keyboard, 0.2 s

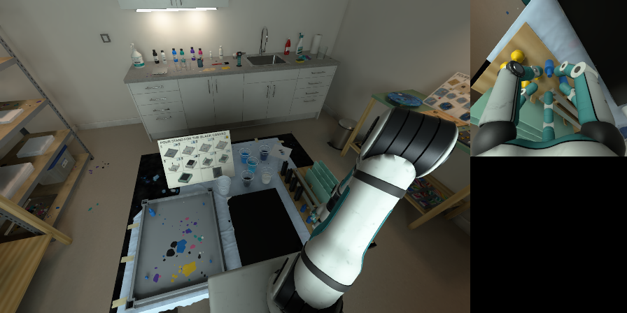R 402 812 377, 0 100 0, -15 0 99, 42, tips 0 -29 147, 27 -9 147, 17 23 147, -17 23 146, -28 -9 147. Base. Camera 915, 0 70 72, 100 0 0

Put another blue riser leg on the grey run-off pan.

> a2 f15
